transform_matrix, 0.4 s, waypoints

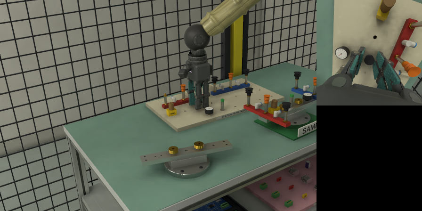R 875 -133 37, 0 0 -100, 84 -54 0, 33. Base. Camera 298 936 570, 53 -75 -41, -83 -55 -7
matrix: 0.537 0.844 -0.004 0.875 0.844 -0.537 0.003 -0.133 0.001 -0.005 -1.000 0.037; gripper: 0.033
base: 0.000 0.000 0.000

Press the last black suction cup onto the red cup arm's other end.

matrix: 0.536 0.844 -0.003 0.875 0.844 -0.536 0.003 -0.133 0.001 -0.004 -1.000 0.037; gripper: 0.002
